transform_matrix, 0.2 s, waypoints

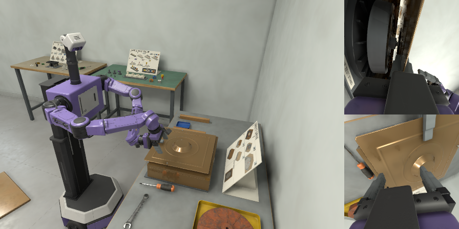R 687 -141 188, 24 30 -92, 1 95 31, 94. L 642 -16 106, 100 0 9, -9 0 100, 10. Base. Camera 998 -1130 941, -23 85 -47, 96 27 3
right matrix: -0.970 0.012 0.243 0.687 0.087 0.951 0.298 -0.141 -0.228 0.310 -0.923 0.188; gripper: 0.094
left matrix: 0.004 -0.089 0.996 0.642 1.000 0.001 -0.004 -0.016 0.000 0.996 0.089 0.106; gripper: 0.010
base: 0.000 0.000 0.000

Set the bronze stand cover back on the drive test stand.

right matrix: -0.970 0.012 0.245 0.685 0.087 0.951 0.297 -0.141 -0.229 0.309 -0.923 0.189
left matrix: 0.003 -0.131 0.991 0.641 1.000 0.000 -0.003 -0.016 0.000 0.991 0.131 0.104; gripper: 0.000
